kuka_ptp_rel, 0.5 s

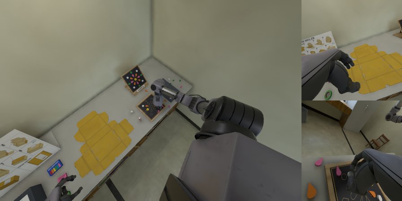R joints -2 31 87 64 -103 -117, 297 -389 814, 0 0 -100, -47 88 0, 6, tips 15 29 109, 22 56 110, 5 45 62, -12 43 56, -28 41 51. L joints -4 31 125 46 -75 16, 440 282 1013, -7 -34 -94, -98 18 1, 50, tips 15 -14 124, 23 -79 125, 5 -79 125, -11 -41 66, -27 -38 59. Torso joints 569. Base. Head -60 65. Camera 190 -53 1660, 21 -37 -90, -87 -50 0

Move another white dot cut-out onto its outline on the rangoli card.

R: PTP_REL {A1 0.08, A2 0.30, A3 -1.21, A4 0.09, A5 0.39, A6 -1.40}
R: GRIP(0.0)
R: SET_index({index_x -0.1, index_y -0.1, index_z -1.2})
L: PTP_REL {A1 0.06, A2 -0.06, A3 -0.03, A4 -0.02, A5 -0.04, A6 -0.03}
